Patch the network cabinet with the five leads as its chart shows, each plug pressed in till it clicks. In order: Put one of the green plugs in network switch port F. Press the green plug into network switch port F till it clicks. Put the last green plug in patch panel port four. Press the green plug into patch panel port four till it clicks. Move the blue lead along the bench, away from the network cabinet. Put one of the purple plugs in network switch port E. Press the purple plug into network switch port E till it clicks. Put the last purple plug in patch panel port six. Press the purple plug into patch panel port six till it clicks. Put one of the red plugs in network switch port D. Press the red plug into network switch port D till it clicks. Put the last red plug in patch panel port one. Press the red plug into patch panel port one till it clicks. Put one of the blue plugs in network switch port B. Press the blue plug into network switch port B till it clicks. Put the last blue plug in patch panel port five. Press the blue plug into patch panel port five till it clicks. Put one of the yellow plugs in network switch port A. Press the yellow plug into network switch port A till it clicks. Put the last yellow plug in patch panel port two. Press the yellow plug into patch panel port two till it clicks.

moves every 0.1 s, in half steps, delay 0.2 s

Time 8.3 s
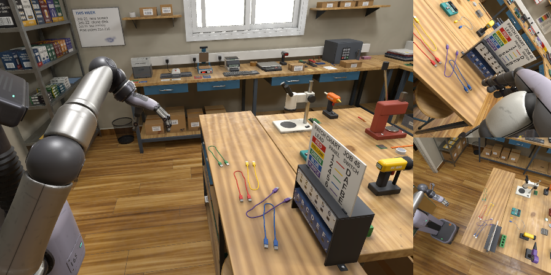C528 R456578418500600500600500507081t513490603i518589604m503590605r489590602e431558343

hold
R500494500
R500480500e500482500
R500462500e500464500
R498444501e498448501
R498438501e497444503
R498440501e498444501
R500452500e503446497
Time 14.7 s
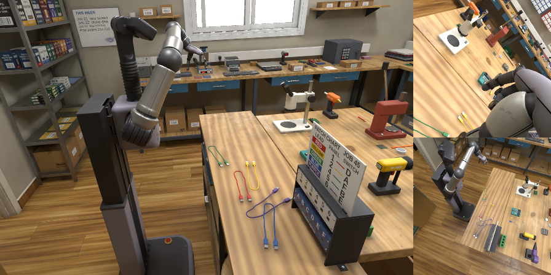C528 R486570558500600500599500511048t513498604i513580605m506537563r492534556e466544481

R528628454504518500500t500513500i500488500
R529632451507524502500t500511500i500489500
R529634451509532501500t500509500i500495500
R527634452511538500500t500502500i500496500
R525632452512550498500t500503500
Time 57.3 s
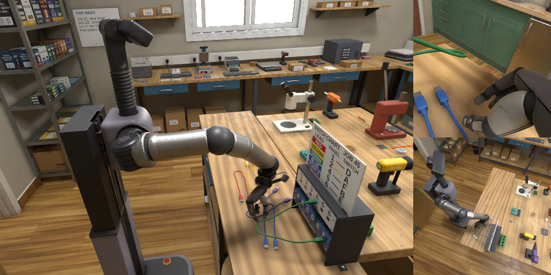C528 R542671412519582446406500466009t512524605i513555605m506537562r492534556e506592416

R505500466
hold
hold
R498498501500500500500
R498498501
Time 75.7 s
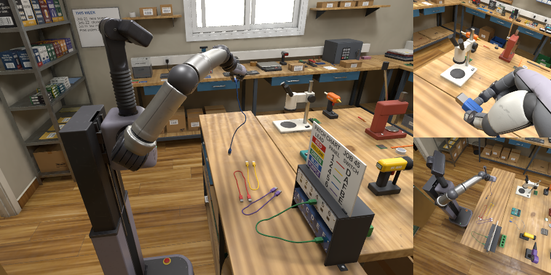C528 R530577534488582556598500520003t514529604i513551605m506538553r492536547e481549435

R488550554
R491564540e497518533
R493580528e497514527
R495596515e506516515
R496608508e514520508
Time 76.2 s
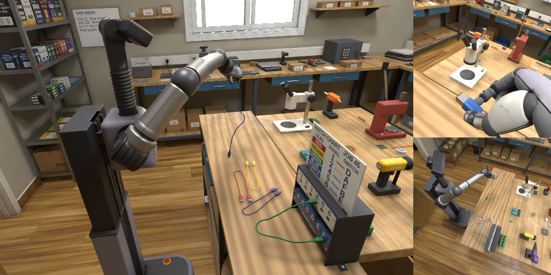C528 R527585548488582556598500522004t514529604i513551605m506538553r492536547e481554447

R498616501e516522509
R499618498e519526510
R499620498e520532514
R497618499e528544513
R498618501e534554511
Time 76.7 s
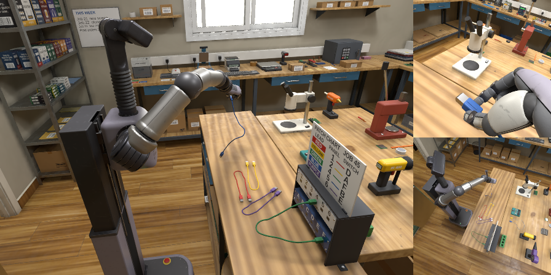C528 R527607550488582557598500521004t514529604i513551605m506538553r492536547e483558450

R498618501e541568508
R498618501e546580504
R497618499e549592499
R499608498499500498500e542592499
R499598498e530582502
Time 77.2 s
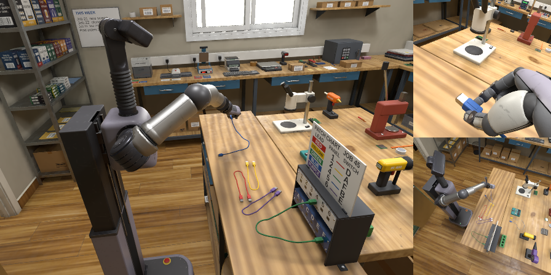C528 R527633550487582556598500522004t514529604i513551605m506538553r492536547e490570452

R500580500e520572503
R498568501e515564501
R498552501e511552500
R498536501
R499520498
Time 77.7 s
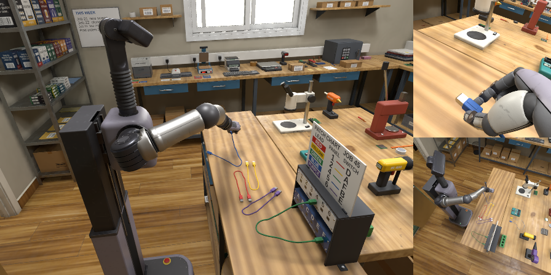C528 R527653550488582556598500522004t514529604i513551605m506538553r492536547e497587452

R497510499
Rt502508498
hold
hold
hold
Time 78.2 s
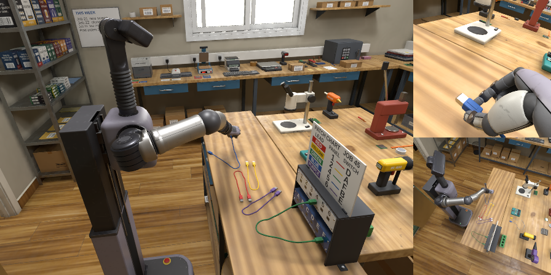C528 R527658550488582556598500522004t514529604i513551605m506538553r492536547e498592452

hold
R497498499
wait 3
R500508500
R501522502
R500542506500502500500e499540509
R503556508500504500500e501562508
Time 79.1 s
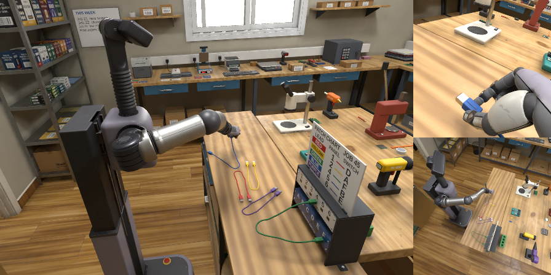C528 R527658549488582556598499522004t514528604i513551605m506538553r492536547e498592452

R503564509
R505566507500504500500e493570511
R503562508500504500500e490570508
R500554506
R501542504
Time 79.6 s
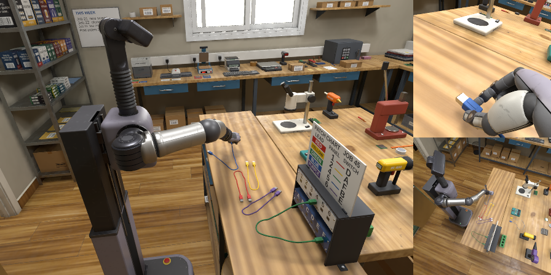C528 R528670551489582556598500520004t514528604i513551605m506538553r492536547e497603454

R501530502
R500520500
R499514498
hold
hold
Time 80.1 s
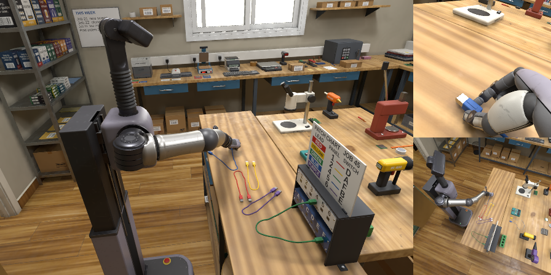C528 R528679552489582557598500519004t514528604i513551605m506538553r492536547e495612456

Rt501509497i501491497
Rt501511496i502489496
Rt501513496i502487496
Rt501514495i502485495
R498500501t501507498i501493498
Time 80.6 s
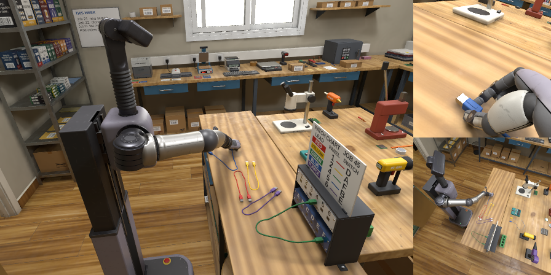C528 R528680552490582557598500519003t515529604i513551605m506538553r492536547e495613456

Rt500499500i500500499
Rt500498500i500502500
Rt500498500i500503500
hold
hold
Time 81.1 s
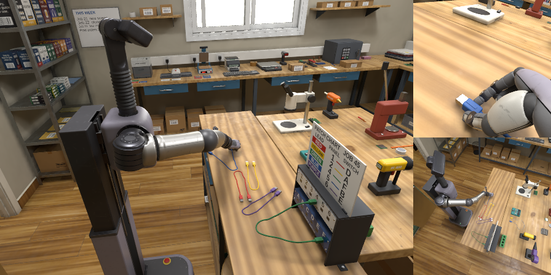C528 R528680552490582557598500519006t515527604i513552605m506538553r492536547e495613456

hold
Rt500499500
hold
R498498501i499502500
R498494501
R498486501
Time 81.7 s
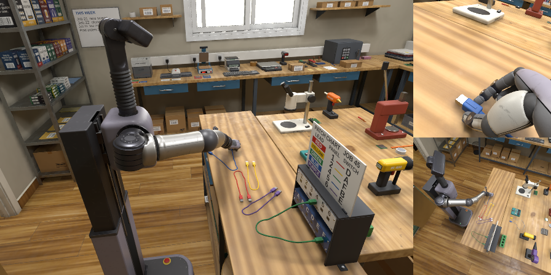C528 R528680552489582557598500519007t515526604i513553605m506538553r492536547e495612456

R502476493500502500500t500499500m500500501r500499501
R505464483500504500500t499499500i500499500m500499504r500499504
R511460462500510500500i500499500m500500505r500498505
R519462437500518500500t498499500m500498505r500498505
R529472410500526500500m499499505r500499505
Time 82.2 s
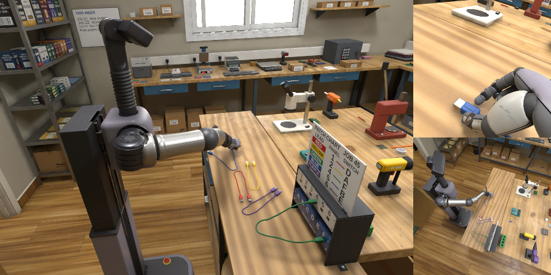C528 R528677551490582556598500518009t514525604i513555605m506538554r492535548e496610455

R536484389500532500500e536476414
R541494374500536500500m500501503e534488407
R543498367500538500500m500500502
R544500366500540500500m500500502
R546498366500540500500
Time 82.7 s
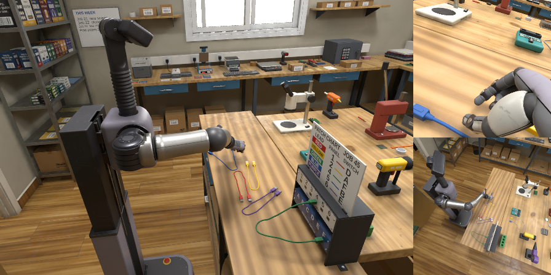C528 R535671532500582557600500499008t513524604i513554605m505536561r492533555e503604440

R547498368500540500500
R547496368500540500500i500500501e505488415
R547494368498540501500e501492416
R546492366498540501500
R546492366498540501500
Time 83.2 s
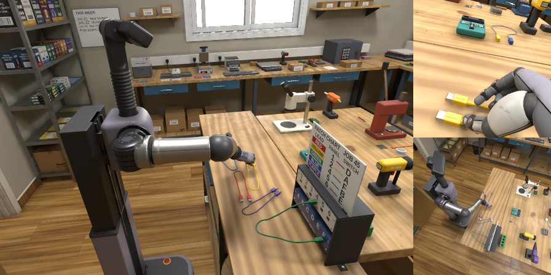C528 R545671504517582555596500471008t513524604i513554605m505536562r492534555e506601421

R544490366500538500500
R544492371500538500500
R542494376500536500500
R538498388499534498500e484498444
R533504400498528501500e486504452
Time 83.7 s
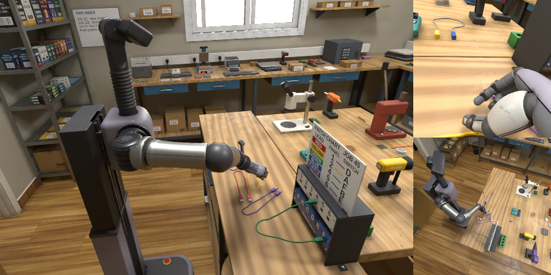C528 R555670475532582548583500445008t513524604i513554606m505536562r492534555e504598404

R529514423498522501500
R526522448500516500500
R517528470499510498500
R510518488499506498500
hold
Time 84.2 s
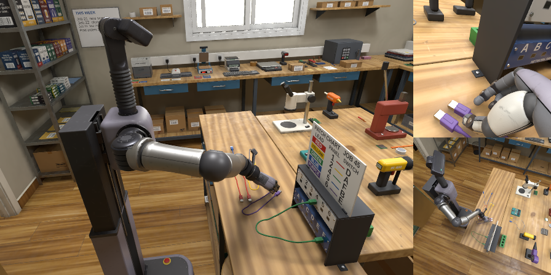C528 R563671455540582541571500429008t513524604i513554606m505536562r492534555e502599394

hold
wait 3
R497498503
R498496505
hold
hold
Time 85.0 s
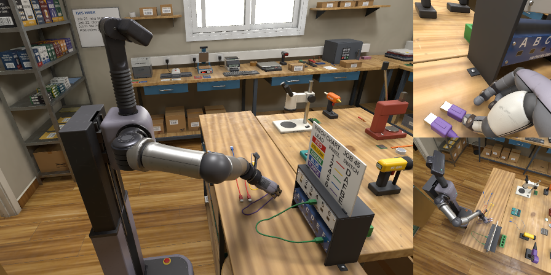C528 R564674453542582540569500428008t513524604i513554606m505536562r492534555e502600395

hold
R507506508
R516514513500502500500
R517522517
R516522515
R508520510
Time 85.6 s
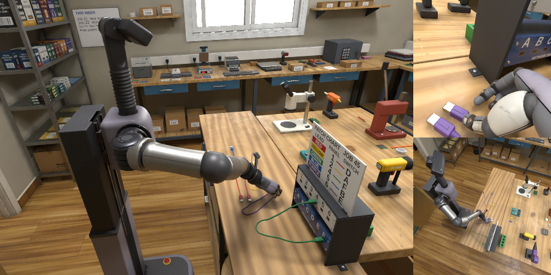C528 R565675454542582540569500427008t513524604i513554606m505536562r492534555e502601396

R504516505
R497514503
R495512504
hold
hold
